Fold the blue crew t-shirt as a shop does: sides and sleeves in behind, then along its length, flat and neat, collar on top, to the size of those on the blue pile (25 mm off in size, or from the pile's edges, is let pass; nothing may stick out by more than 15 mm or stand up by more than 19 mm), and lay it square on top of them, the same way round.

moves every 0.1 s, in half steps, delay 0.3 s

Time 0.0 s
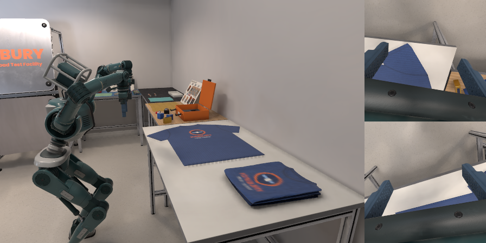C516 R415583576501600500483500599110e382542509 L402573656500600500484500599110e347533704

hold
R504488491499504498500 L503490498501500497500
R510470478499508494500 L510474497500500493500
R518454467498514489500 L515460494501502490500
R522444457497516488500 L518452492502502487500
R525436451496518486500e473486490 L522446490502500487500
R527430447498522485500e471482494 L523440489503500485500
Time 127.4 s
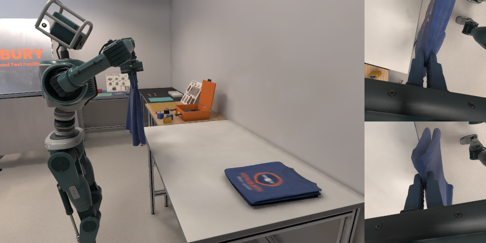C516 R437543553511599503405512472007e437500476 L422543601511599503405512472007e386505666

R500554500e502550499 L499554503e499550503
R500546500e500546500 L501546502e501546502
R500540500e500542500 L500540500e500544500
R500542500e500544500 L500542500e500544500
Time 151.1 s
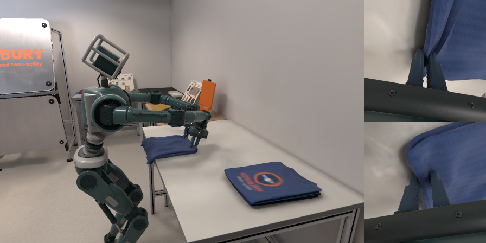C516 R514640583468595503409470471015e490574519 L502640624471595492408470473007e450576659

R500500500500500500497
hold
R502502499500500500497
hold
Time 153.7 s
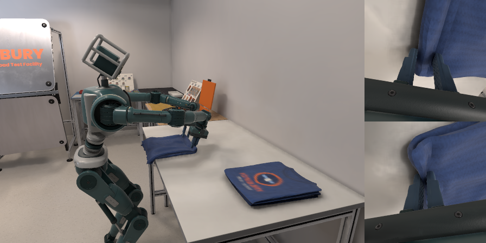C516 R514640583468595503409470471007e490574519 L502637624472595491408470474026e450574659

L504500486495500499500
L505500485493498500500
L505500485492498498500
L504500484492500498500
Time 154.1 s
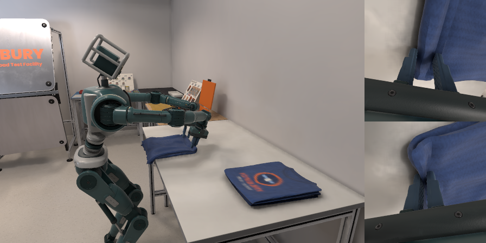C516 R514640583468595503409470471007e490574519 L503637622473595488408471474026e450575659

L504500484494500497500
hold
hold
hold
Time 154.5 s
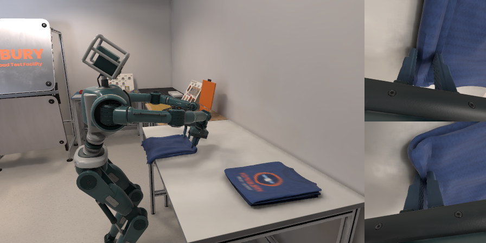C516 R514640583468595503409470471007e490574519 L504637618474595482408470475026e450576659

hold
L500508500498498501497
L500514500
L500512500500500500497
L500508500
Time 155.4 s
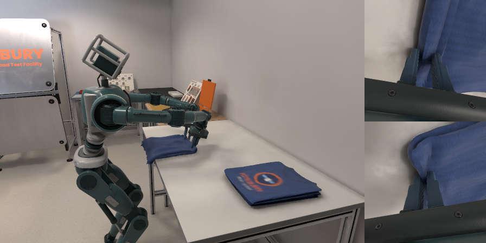C516 R514640583468595503409470471007e490574519 L504639617475595480408471475021e450577658

L500500500500500500497
hold
L500502500500500500497
hold
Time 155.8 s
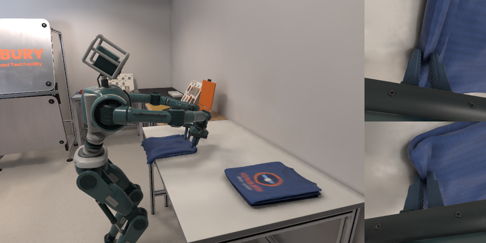C516 R514640583468595503409470471007e490574519 L504640617475595480408471475015e450578658

L500500500500500500497
hold
hold
hold
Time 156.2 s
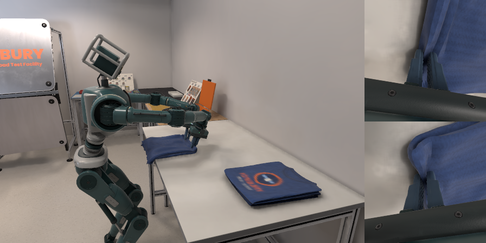C516 R514640583468595503409470471007e490574519 L504640617475595480408471475006e450578658

hold
L502494499502500499535
L502488499502500496500
L500488500501500495500
L501490502500500493500
L503492501502500492500
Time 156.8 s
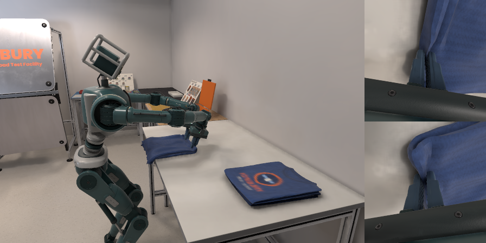C516 R514640583468595503409470471007e490574519 L504639617476595480408471475005e450577659

L504494500502500492500
L505500501503500489500
L505502501504498486500
L504504502505498488500
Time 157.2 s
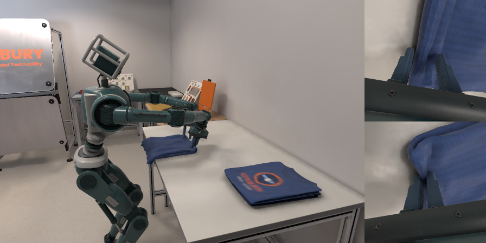C516 R514640583468595503409470471007e490574519 L504637617481596482406476474040e449576661

L503506501504500491500
L503508501501500495500
L501510502
L500512500
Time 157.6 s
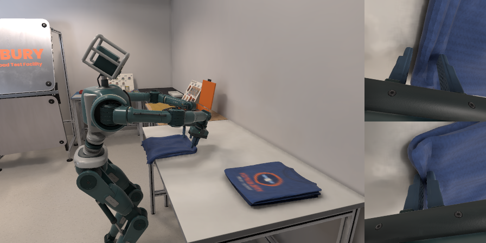C516 R514640583468595503409470471007e490574519 L505637617490598485405486473040e447575664

L500514500
L500514500
L500514500
L500510500
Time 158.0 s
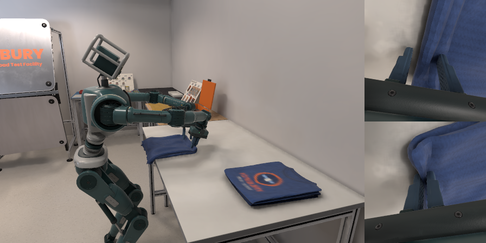C516 R514640583468595503409470471007e490574519 L505639618492599485405488473040e447575665

hold
hold
L500502500500500500497
hold
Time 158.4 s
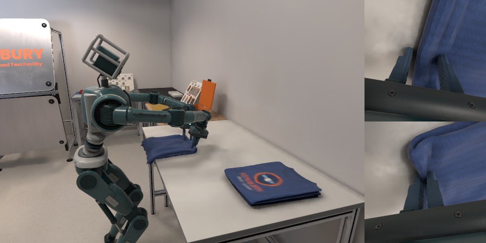C516 R514640583468595503409470471007e490574519 L506641617492599485405488473040e447577664

L500500500499500503497
hold
L500502500500500500497
L497502499500500500500
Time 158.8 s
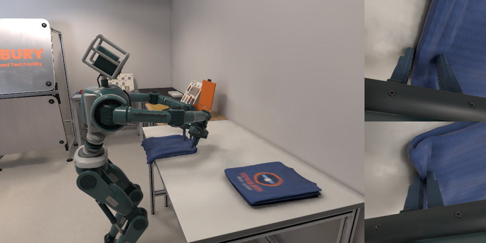C516 R514640583468595503409470471007e490574519 L505641617491598485405487473034e447577664

L498500501499500503497
L500500500
L500500500498500501497
hold
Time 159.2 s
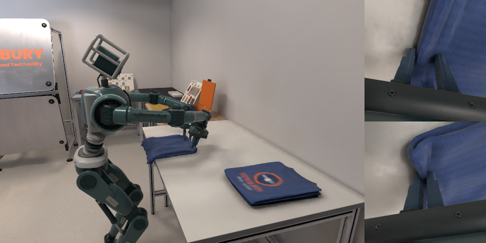C516 R514640583468595503409470471007e490574519 L505641617490598485405486473029e447577664

L500500500501500502497
hold
L499500498499500503497
hold
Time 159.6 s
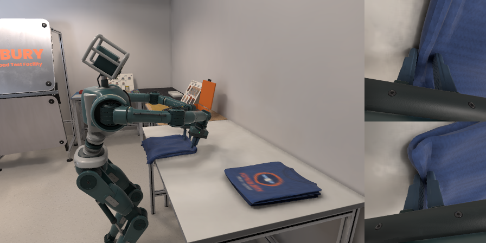C516 R514640583468595503409470471007e490574519 L505641617488598484405484473023e447577664

L500502500498502501497
L500500500
L498500501501500502497
hold
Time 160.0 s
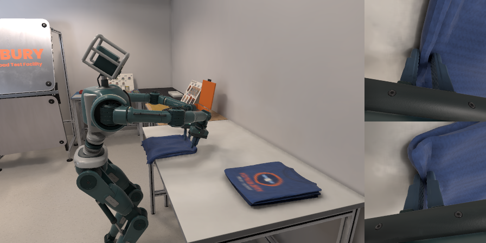C516 R514640583468595503409470471007e490574519 L505641617487598484405483473018e447577663

L499502498499500503497
L499500498
L499500498499500503497
hold
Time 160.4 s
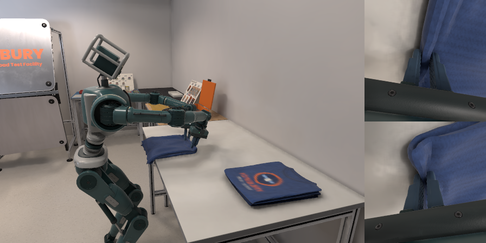C516 R514640583468595503409470471007e490574519 L504641617486598484405482473013e447577663

L500502500498500501497
hold
L500502500500500500500
hold
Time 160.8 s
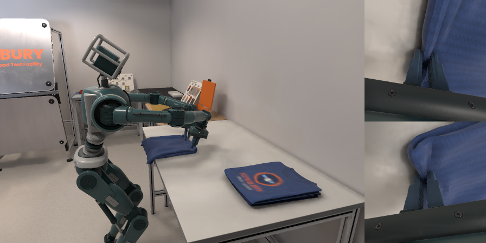C516 R514640583468595503409470471007e490574519 L504641617484597483406480474009e448577662

hold
R501502497501502495500 L499498503499500505500
R501504495503502489500 L499496505497500511500
hold
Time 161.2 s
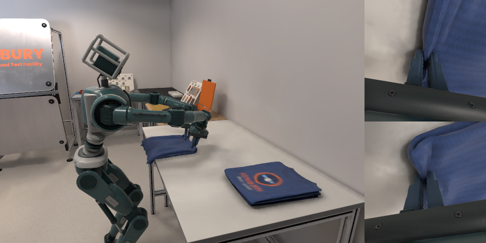C516 R514640583468595503409470471007e490574519 L504641617484597483406480474009e448577662

hold
R500502500 L500500500
R500500500 L500498500
R500498500 L501494502
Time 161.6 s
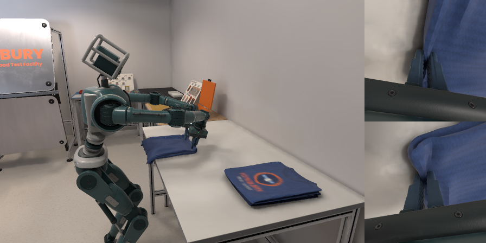C516 R514640582473596505407475472008e491573516 L504640618480596481407475474008e448577661

R500494500 L501490502
R500486500 L500484500
R499478498501500497500 L500478500501500497500
R499472498 L500472500
R500466500 L500466500
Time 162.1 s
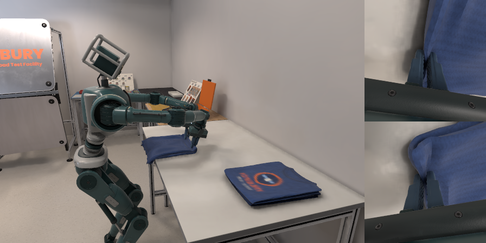C516 R514639582473596505407475472007e491573516 L504639618480596481407475474008e448577661

R498462501501500497500 L500464500502500499500
R497460499 L497462499501500497500
R499458498501500497500 L497458499501500497500
R497458499 L497458499501500497500
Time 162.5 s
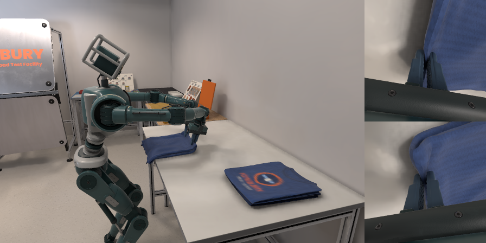C516 R514633582474596505407476472007e491570515 L504633618481596482406477474008e448574663

R498460501501500497500 L499458498501500497500
R497462499501500497500 L497460499501500497500
R499460498501500497500 L497460499501500497500
R497460499501500497500 L497460499501500497500
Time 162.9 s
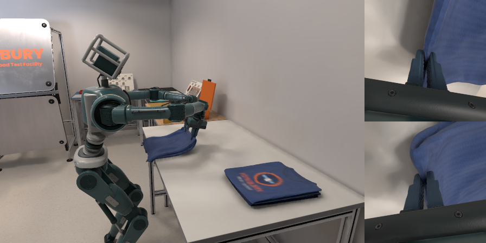C516 R514624582476597506407479471007e491565513 L503624618483597483406479474008e447569664

R495458499501500495500 L496458498501500495500
R494456497501500495500 L495456499501500495500
R494454497501500495500 L493454500501500495500
R492454498501500495500 L492454498501500495500
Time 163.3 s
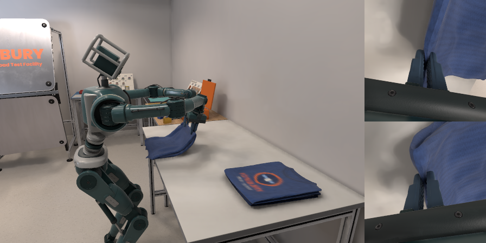C516 R513616582478597506406481471007e491560511 L503616617485597483405481473008e446565665

R492452498500500493500 L492454498503500494500
R492452498502500492500 L491450496503500494500
R491452496502500492500 L491450496501500495500e490468506
R491450496502502492500 L491452496500500493500
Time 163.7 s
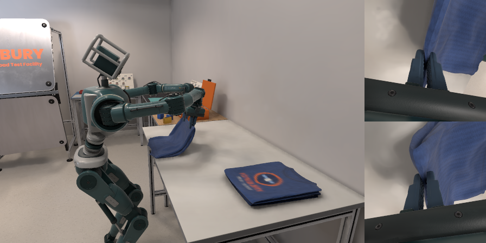C516 R511606581483598508405486471007e490555508 L501606617490598484405486473008e445560667

R490450499501502495500 L490452499502498492500
R490452499501500495500 L490450499503498494500
R491454496502500492500 L491452496501500495500
R491454496502500492500 L491452496501500495500
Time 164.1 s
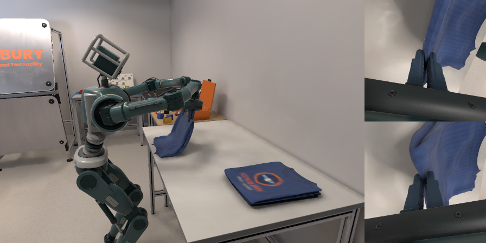C516 R509595580489599509404492472007e488549505 L499595616495599486404492473008e443554669

R491454496501500495500 L489454497503500494500
R490458499501500495500 L492458498501500495500
R492460498501500495500 L492460498501500495500
R492460498501500495500 L492460498501500495500
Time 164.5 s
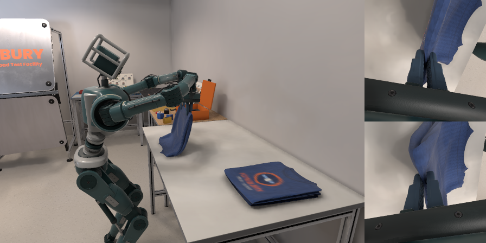C516 R507585580494599511404498472007e487544504 L497585616500599487404497472008e441549669

R492460498 L492460498
R492462498500500496500 L492460498501500497500
R492462498501500495500 L492462498501500495500
R492462498 L491462496501498495500
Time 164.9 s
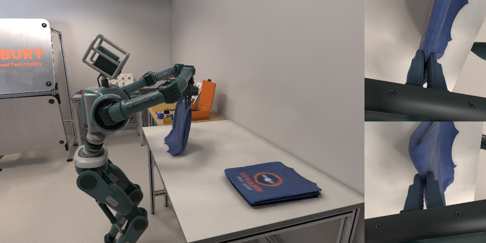C516 R505576579498599512404502472007e485540503 L495576615505599489404502472008e439544669

R492462498502500496500 L492462498502498496500
R492464498501500495500 L494462497502500496500
R494464497 L492464498
R494464497500502496500e487476501 L491464496500500496500e485468495
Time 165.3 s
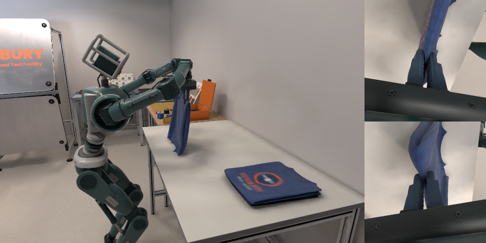C516 R503567579501599513404505472007e483536503 L493567615508599490404505471008e438540669

R492464498e482468497 L492466498e479462496
R489466497501500497500e479466496 L492464498502500496500e485468495
R492466498502500496500e482472497 L492466498502500496500e492478493
R494468497e486480499 L492468498501500497500
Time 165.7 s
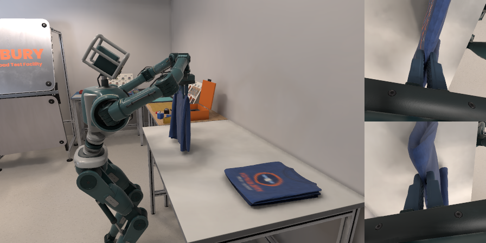C516 R502559578504599514404508473007e481532503 L492559614511599491405508471008e436535667

R492468498501500497500e484476500 L492466498501500497500
R492470498500500496500e481472499 L492470498501500497500e489478493
R495482499e486480499 L495480499e489482497
hold
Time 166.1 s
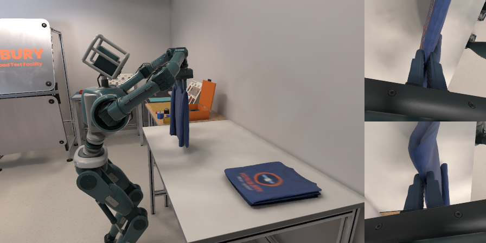C516 R500552578506599515404510473007e478526502 L490552614513599492405511471008e434529666

R503500501
hold
hold
hold
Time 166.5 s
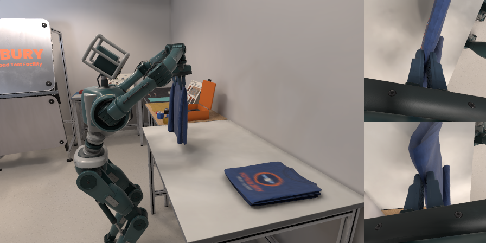C516 R499548577508599515404512473007e475522502 L488548613515599492405512471008e432526665

hold
hold
hold
hold
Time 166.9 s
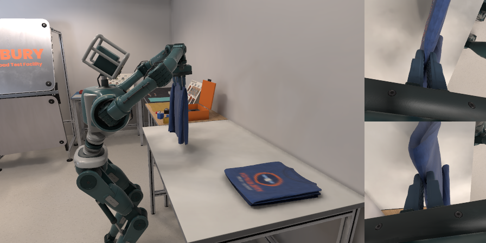C516 R499548578508599515404512473007e475522502 L489548613515599492405512471008e432526665

hold
hold
hold
hold
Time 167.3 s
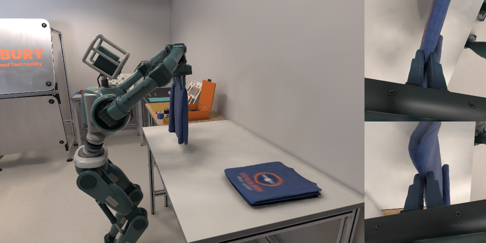C516 R499548578508599515404512473007e475522502 L489548613515599492405512471008e432526665

hold
hold
hold
hold
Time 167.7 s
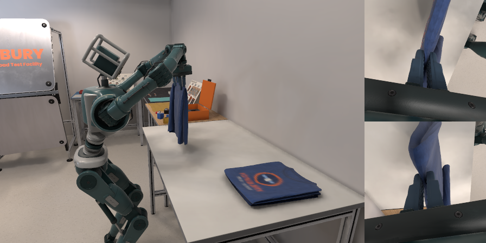C516 R499548578508599515404512473007e475522502 L489548613515599492405512471008e432526665

hold
R500500500503500501500
R500500500505500501500
R500500500508500502500
R500498500510500501500
R499498498511498503500
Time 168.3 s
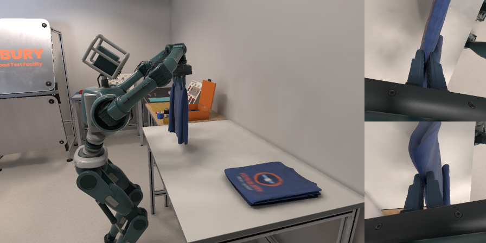C516 R499548578508598516404512473007e475522501 L489548613515599492405512471008e432526665

R500498500511498503500
R500500500511500503500
R500500500513500502500 L500500500
R500500500511500503500
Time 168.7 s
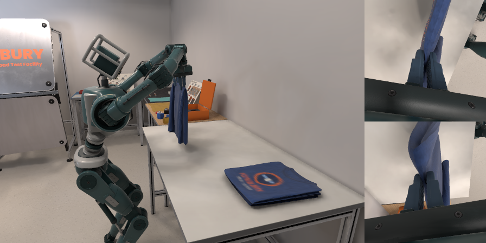C516 R499548578506597522404512473007e475524499 L489548613515599492405512471008e432526665

R500500500511500503500
R500500500509500504500
R499498498506498503500
hold
